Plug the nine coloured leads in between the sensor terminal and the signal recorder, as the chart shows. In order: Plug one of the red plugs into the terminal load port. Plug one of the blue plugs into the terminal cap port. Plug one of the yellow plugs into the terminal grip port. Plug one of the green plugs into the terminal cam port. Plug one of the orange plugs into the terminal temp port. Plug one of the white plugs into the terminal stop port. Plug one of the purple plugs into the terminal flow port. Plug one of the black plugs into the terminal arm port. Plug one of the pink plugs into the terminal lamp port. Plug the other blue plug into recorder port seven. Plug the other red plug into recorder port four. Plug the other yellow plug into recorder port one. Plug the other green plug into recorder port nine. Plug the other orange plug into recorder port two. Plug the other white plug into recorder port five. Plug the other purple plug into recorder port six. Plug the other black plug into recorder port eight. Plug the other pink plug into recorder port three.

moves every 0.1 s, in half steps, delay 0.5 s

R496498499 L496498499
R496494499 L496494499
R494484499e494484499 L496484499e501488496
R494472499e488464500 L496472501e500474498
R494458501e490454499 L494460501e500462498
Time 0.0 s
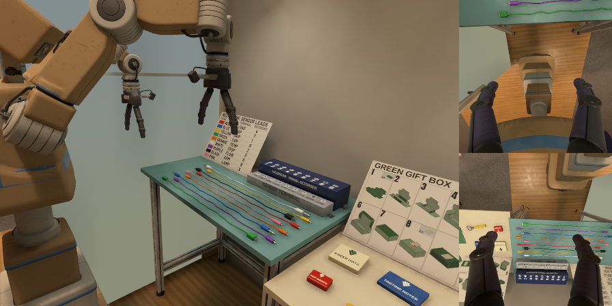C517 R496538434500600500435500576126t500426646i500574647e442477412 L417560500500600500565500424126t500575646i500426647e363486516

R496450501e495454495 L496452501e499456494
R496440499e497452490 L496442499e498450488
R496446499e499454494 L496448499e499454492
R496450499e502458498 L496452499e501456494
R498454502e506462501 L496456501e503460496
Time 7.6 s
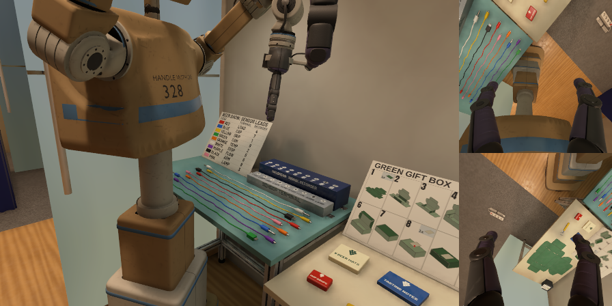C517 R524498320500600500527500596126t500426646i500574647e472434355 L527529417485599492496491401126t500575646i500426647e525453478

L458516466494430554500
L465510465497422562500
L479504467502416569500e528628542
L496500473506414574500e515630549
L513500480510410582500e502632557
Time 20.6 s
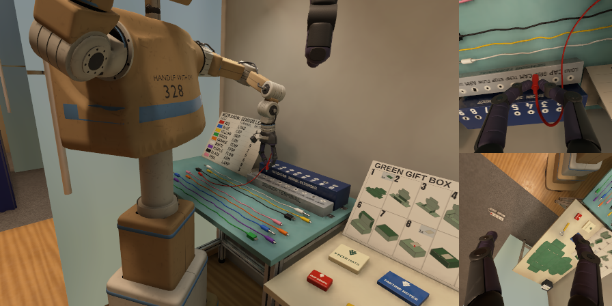C517 R524498320500600500527500596126t500426646i500574647e472435354 L547597532516598509449500586007t500512646i500488646e514505571

L495528505t500481491
L496514499
Lt500487494i500521490
Lt500492497i500514494
hold
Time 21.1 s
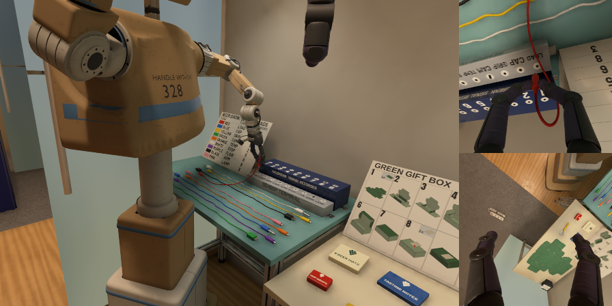C517 R524498321500600500527500596126t500426646i500574647e472435354 L542605553524596514453499588006t500511646i500488646e501501578

hold
hold
L500496498
hold
L498498498
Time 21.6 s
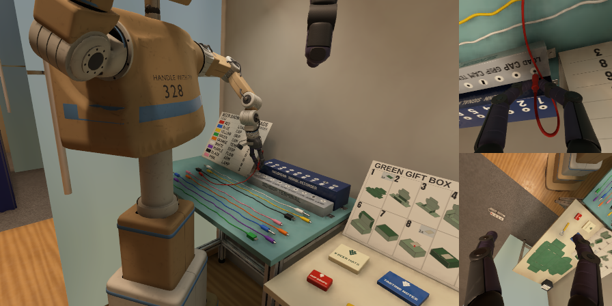C517 R524498320500600500527500596126t500426646i500574647e472435354 L542608553525596514453499588008t500512646i500488646e501502578

hold
hold
hold
L498498498503500496500t500487494i500519491
L496504497503500490500t500485493i500521489
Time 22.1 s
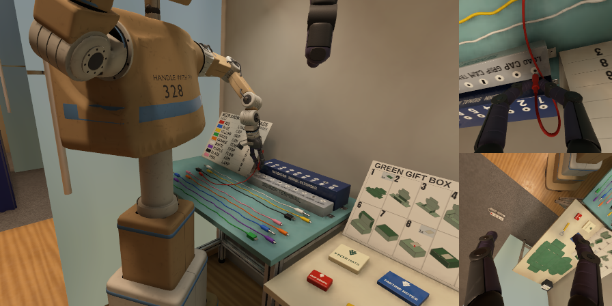C517 R524498320500600500527500596126t500426646i500574647e472435354 L542608553525596514453499588008t500513646i500488646e502502578

L494508497503500490500i500522489
L494506497503500494500t500483492i500523488
L496504497t500484493i500521490
L498504500
L498502500
L498502500
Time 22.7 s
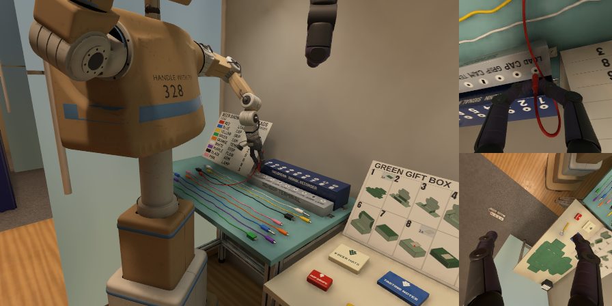C517 R524498320500600500527500596126t500426646i500574647e472435354 L542609553528595515453500588007t500512646i500489646e502503577

L498502500
L496502497
hold
L498500500t500481491i500526487
Lt500478489i500530483
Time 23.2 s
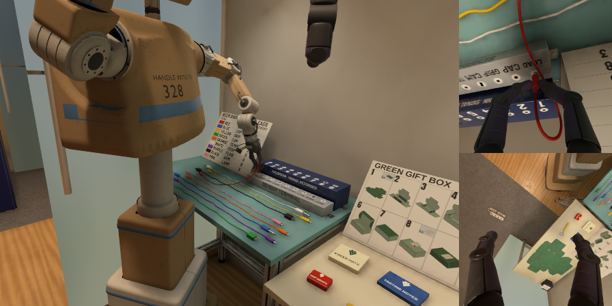C517 R524498320500600500527500596126t500426646i500574647e472435354 L542611552530594516453500588007t500512646i500488646e502504577

Lt500476487i500533480
Lt500473484i500537476
Lt500471482i500540472
Lt500470481i500542470
hold
